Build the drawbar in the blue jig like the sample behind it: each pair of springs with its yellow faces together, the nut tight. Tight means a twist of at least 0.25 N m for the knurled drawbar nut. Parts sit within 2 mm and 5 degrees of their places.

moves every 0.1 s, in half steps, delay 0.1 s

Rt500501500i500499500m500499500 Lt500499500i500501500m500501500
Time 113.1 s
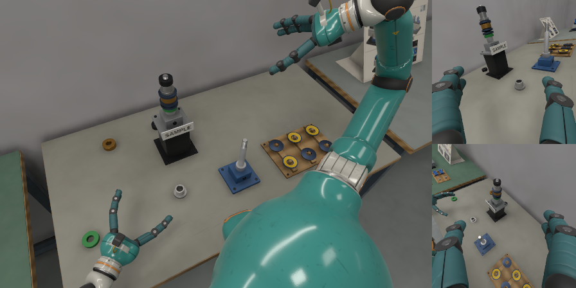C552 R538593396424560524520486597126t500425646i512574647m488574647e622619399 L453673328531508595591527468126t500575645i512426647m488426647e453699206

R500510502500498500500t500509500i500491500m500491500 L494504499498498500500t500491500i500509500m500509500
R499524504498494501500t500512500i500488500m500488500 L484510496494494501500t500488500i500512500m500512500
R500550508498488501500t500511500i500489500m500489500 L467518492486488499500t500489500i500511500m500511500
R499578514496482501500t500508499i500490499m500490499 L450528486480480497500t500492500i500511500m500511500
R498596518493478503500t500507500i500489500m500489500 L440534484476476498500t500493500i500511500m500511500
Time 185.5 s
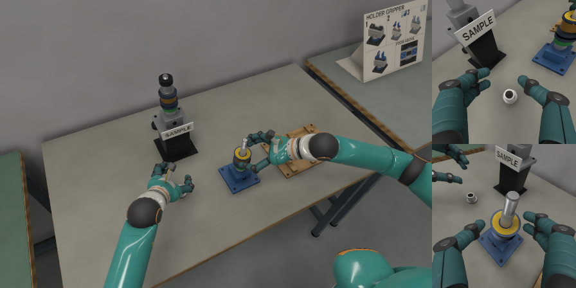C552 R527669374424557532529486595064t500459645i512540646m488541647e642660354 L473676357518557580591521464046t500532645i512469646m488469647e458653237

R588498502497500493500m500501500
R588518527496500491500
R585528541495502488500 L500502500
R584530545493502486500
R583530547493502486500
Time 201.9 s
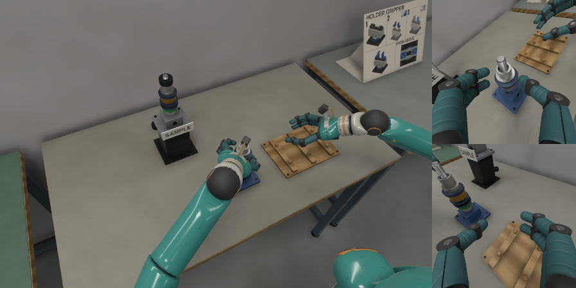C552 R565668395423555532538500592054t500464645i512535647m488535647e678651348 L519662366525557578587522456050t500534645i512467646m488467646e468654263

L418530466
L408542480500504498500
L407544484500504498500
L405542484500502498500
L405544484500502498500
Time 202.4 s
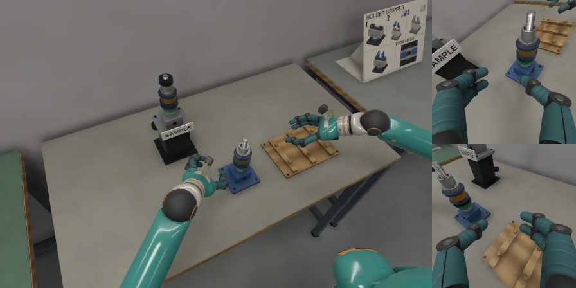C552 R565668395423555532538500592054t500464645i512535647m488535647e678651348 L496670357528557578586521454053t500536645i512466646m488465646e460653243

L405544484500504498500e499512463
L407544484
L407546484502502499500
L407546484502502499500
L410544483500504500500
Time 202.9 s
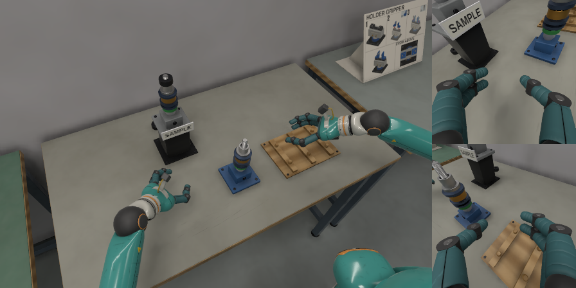C552 R565668395423555532538500592054t500464645i512535647m488535647e678651348 L470683353531555577585519452053t500536645i512466646m488465646e459656234

L415540486500504500500
L437532489
L461520493500500500500
L482508498
L494502499
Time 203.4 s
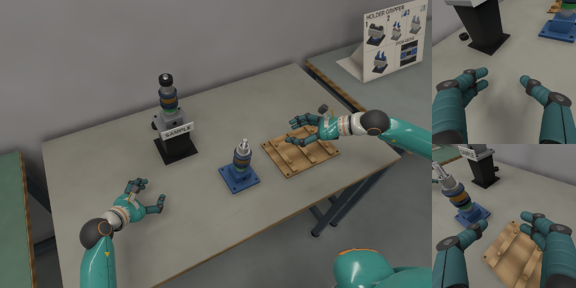C552 R565668395423555532538500592054t500464645i512535647m488535647e678651348 L453691350534555577585518450053t500536645i512466646m488465646e461660235

hold
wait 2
B501502498
B503506495
R498500500 B505510492
B508514489
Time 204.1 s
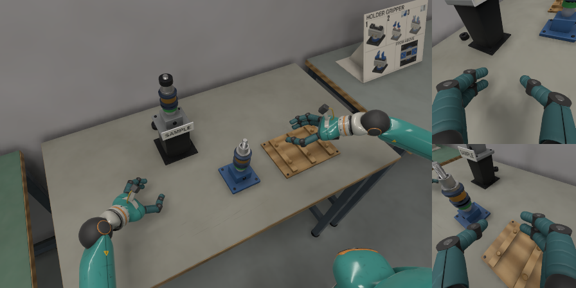C552 R565668396423555533539500592054t500464645i512535647m488535647e677651347 L453691350534555576584519449053t500536645i512466646m488465646e460660236

B510518486
B511522483
B513525481
B514527479
B516529476
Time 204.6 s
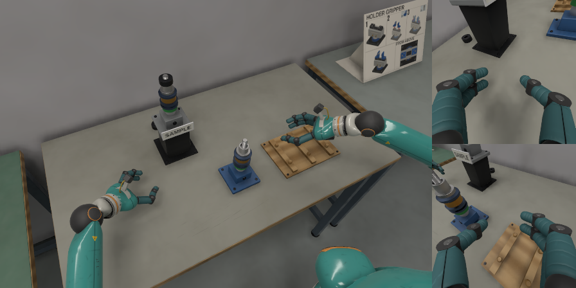C552 R561668397425555537544500590054t500464645i512535647m488535647e671651343 L447691358538555574581519445053t500536645i512466646m488465646e447660244

B517532474
B518534473
B519536472
B520536471
B520537470
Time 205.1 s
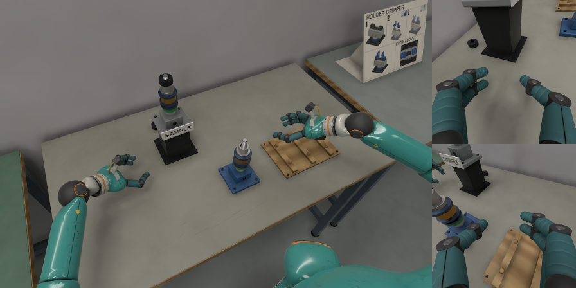C552 R556668400429555544553500585054t500464645i512535647m488535647e659651335 L438691373545555570575519437053t500536645i512466646m488465646e427660259

B520537470
B520537471
L500500500 B520536471
B519535472
B518533474
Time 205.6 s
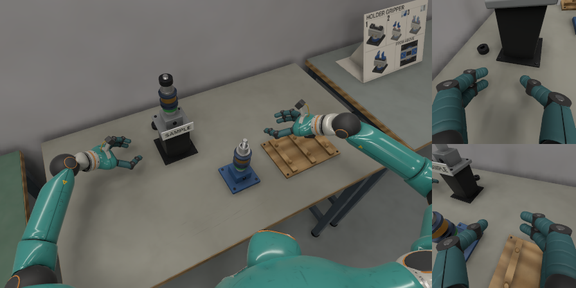C552 R550668404434555552562500578054t500464645i512535647m488535647e646651327 L430691390553555565568519429053t500536645i512466646m488465646e407660278

B517531475
B515528477
B513526479
B512523482
B510520484
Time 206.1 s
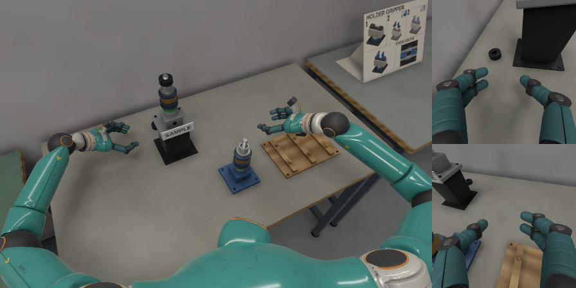C552 R546668408440555558569500572054t500464645i512535647m488535647e634651323 L425691405559555559561519423053t500536645i512466646m488465646e391660296

B508516487
B507512490
B505508494
hold
hold
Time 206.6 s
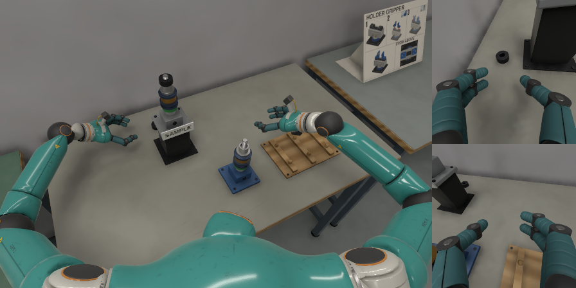C552 R544668410442555560572500569054t500464645i512535647m488535647e628651321 L423691413561555557557519420053t500536645i512466646m488465646e385660305

hold
hold
hold
L500502502
L508502508
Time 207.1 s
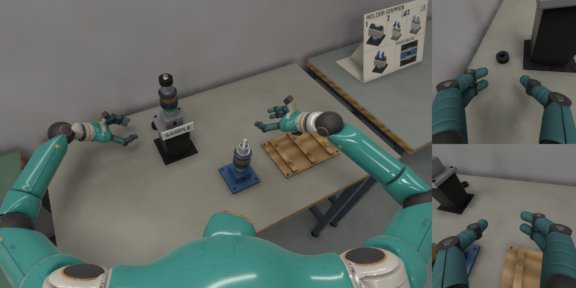C552 R544668410442555560572500569054t500464645i512535647m488535647e628651321 L423691413561555557557519420053t500536645i512466646m488465646e385660305

L519506515
L532510528
L542510539
L546512542
L546512542500500500500
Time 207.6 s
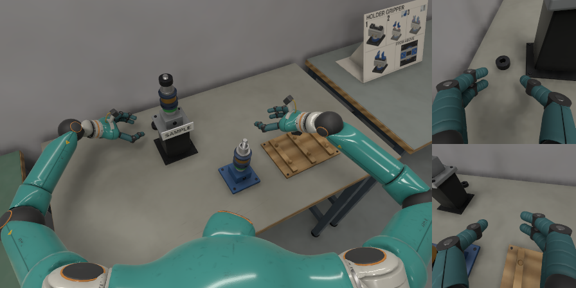C552 R544668410442555560572500569054t500464645i512535647m488535647e628651321 L430693419562555556557518420053t500536645i512466646m488465646e389661311

L545512544
L544510541
L536508531
L524506522
L512504511
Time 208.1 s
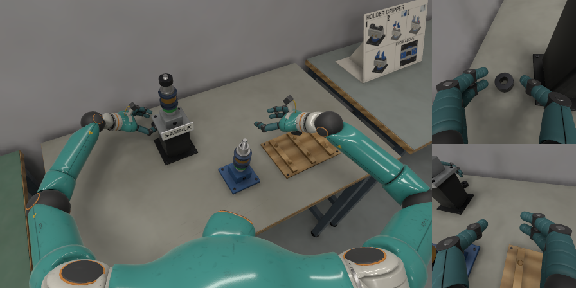C552 R544668410442555560572500569054t500464645i512535647m488535647e628651321 L441696429562555556557518420053t500536645i512466646m488465646e400661322

hold
hold
hold
L500512500
L502524500
L502530500
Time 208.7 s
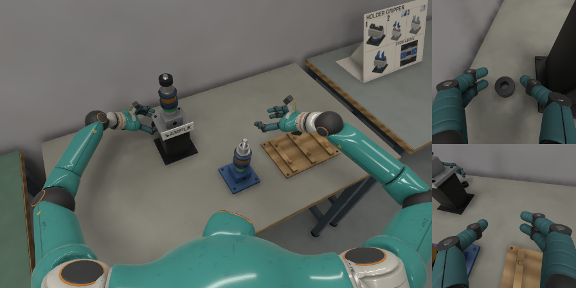C552 R544668410442555560572500569054t500464645i512535647m488535647e628651321 L443697431562555556557519420053t500536645i512466646m488465646e402661323

L501526502
L502516500
L500506500
hold
Lt500496500i500504500m500504500
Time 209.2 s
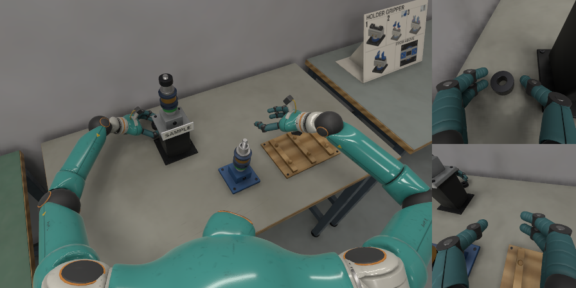C552 R544668410442555560572500569054t500464645i512535647m488535647e628651321 L443703431562555556557518420053t500536645i512466646m488465646e404664323

Lt500488500i500512500m500512500
Lt500488500
Lt500488500i500512500m500512500
Lt500500499i500499500m500500499
Lt500497498i500500499m500502498
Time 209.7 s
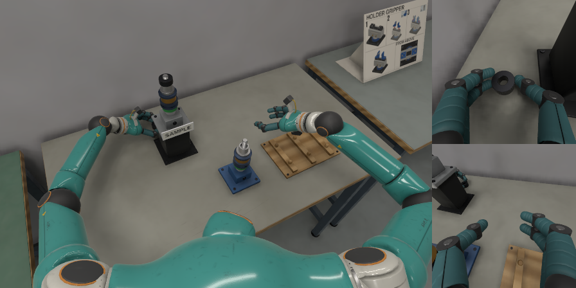C552 R544668410442555560572500569054t500464645i512535647m488535647e628651321 L443703431562555556557518420033t500526646i512478647m488474647e404664323

Lt500493496i500501498m500506497
Lt500492497i500504498
L500496500t500491498i500505499m500509499
L499484498
L492470492i500503500m500511498
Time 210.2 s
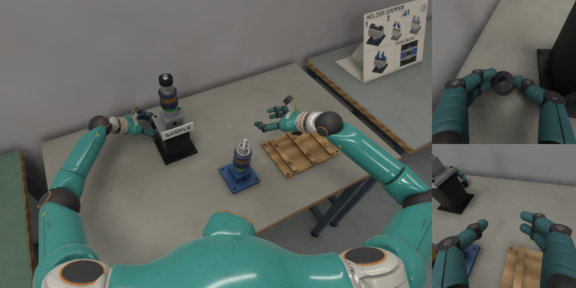C552 R544668410442555560572500569054t500464645i512535647m488535647e628651321 L443702431562555556557518420030t500523644i512480645m488472646e404664323

L468468472t500492498i500503500m500513497
L444470450
L431470434
L431466428
L444458425
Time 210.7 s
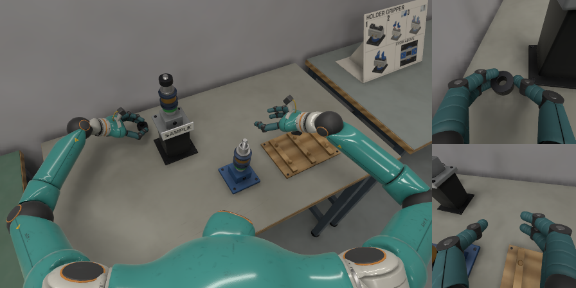C552 R544668410442555560572500569054t500464645i512535647m488535647e628651321 L431694419561555557557519420028t500523645i512484645m488473647e392661313

L461448423500502498500
L486436423500504500500
L507428426500504500500
L522424431
L532426434499504498500
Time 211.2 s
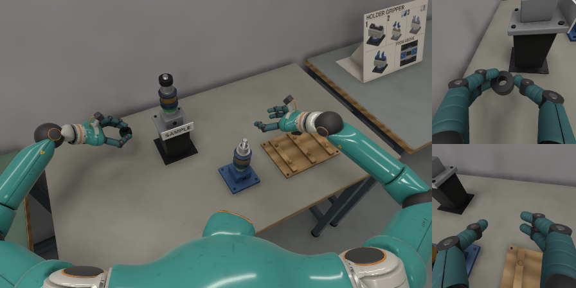C552 R544668410442555560572500569054t500464645i512535647m488535647e628651321 L425677398562555556556519419028t500523645i512484645m488473647e376653294

L543426438
L553430443500504500500
L565436452500504500500
L577446461
L591458472500504500500
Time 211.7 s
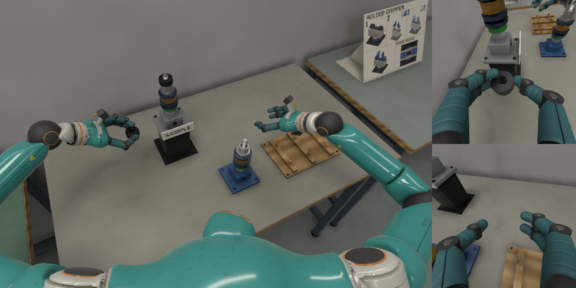C552 R544668410442555560572500569054t500464645i512535647m488535647e628651321 L440658383563555554554519418028t500523645i512484645m488473647e369639285

L599466482
L602476493500504498500
L603482500
L604486502498502500500
L604484502500502500500
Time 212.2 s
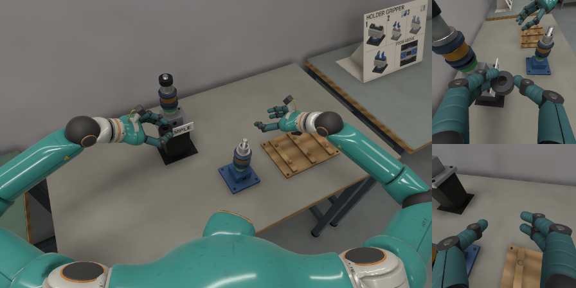C552 R544668410442555560572500569054t500464645i512535647m488535647e628651321 L467651380565555553552519417028t500523645i512484645m488473647e374638299

L605484500500504500500
L602486502
L602486502500502500500
L603486500500502498500i500501500m500514497
L598490494500502498500
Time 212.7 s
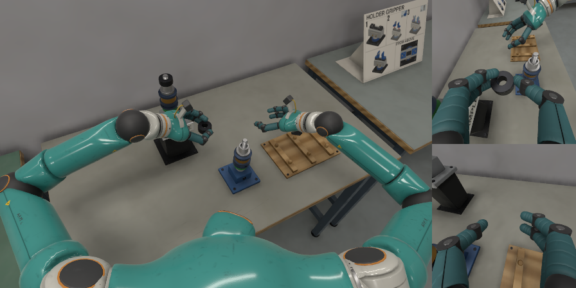C552 R544668410442555560572500569054t500464645i512535647m488535647e628651321 L496647381566555551550519416028t500523645i512484645m488473647e391642322

L589496488500502500500
L577502477
L563510468
L547512468
L531508474
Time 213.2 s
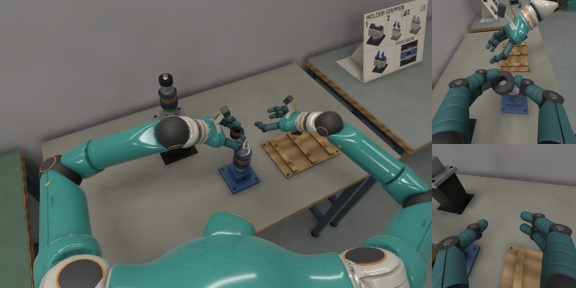C552 R544668410442555560572500569054t500464645i512535647m488535647e628651321 L518648375566555551550518415027t500523645i512485645m488473647e409644336

L515504487
hold
hold
hold
L503504505
L508510510
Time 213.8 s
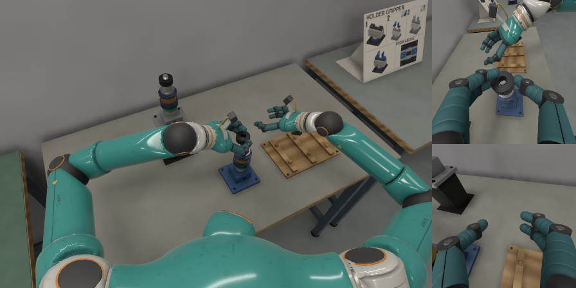C552 R544668410442555560572500569054t500464645i512535647m488535647e628651321 L521649373566555551550519415027t500523645i512485645m488473647e413645337

L509516513
L509520513
L507524506
L501526502
L498524500
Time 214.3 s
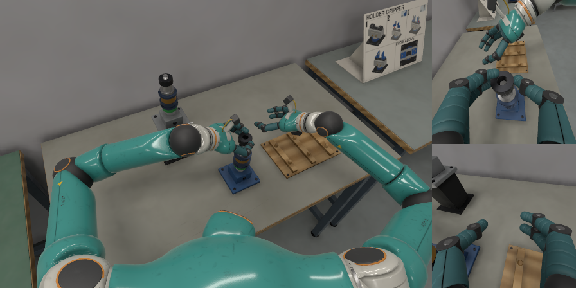C552 R544668410442555560572500569054t500464645i512535647m488535647e628651321 L523654375566555551549519415027t500524645i512485645m488473647e415648337

L500518500t500494499m500510497
L500510500t500498499m500503499
Lt500501500i500499500m500499500
Lt500502499i500498500m500497500
Lt500503500i500496500m500496500
Lt500503500i500495500m500495500
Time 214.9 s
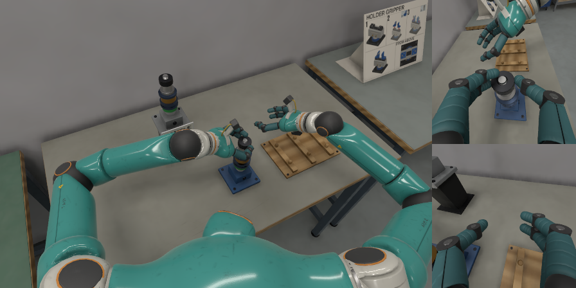C552 R544668410442555560572500569054t500464645i512535647m488535647e628651321 L523658375566555551550519415031t500526645i512484645m488472647e414651336

Lt500509501i500485502m500492500
Li500485502m500495500
Li500487501
Lt500503500
Li500497500
